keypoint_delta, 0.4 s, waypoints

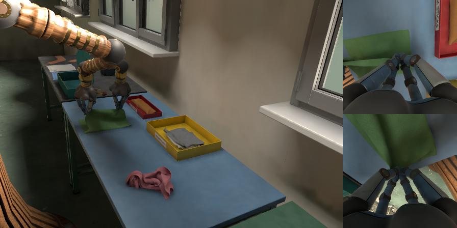R -474 703 1599, -10 97 21, -78 5 -62, 0, tips 0 -10 181, 9 1 181, -3 8 182, -15 1 180. L -293 703 1696, -10 97 22, 46 -15 88, 2, tips 0 10 182, 9 -1 183, 1 -12 184, -12 2 184. Base. Camera 808, 2 40 92, 100 -6 0

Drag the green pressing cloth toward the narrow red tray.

R485533527493493518486494513t500514493i484499490m503483491r514499492 L487533526485495511490494519t500487493i480500490m499523489r522498489 B500500500
